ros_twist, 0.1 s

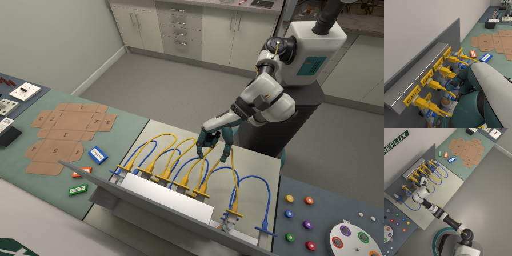R 592 -491 1228, 66 -11 -75, -15 -99 1, 29, tips 15 16 125, 15 77 125, 6 44 74, -10 40 66, -22 39 59. Base. Camera 809 -524 1679, -57 -5 -82, -3 100 -4

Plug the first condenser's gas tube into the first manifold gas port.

twist: {linear: {x: -0.122, y: 0.049, z: 0.106}, angular: {x: 0.00, y: 0.00, z: 0.00}}
gripper: {position: 0.030}
thumb: {thumb_x: 0.000, thumb_y: 0.000, thumb_z: 0.000}
index: {index_x: 0.000, index_y: 0.000, index_z: 0.000}
middle: {middle_x: 0.000, middle_y: 0.000, middle_z: 0.000}
ring: {ring_x: 0.000, ring_y: 0.000, ring_z: 0.000}
little: {little_x: 0.000, little_y: 0.000, little_z: 0.000}
cmd_vel: {linear: {x: 0.000, y: 0.000}, angular: {z: 0.00}}
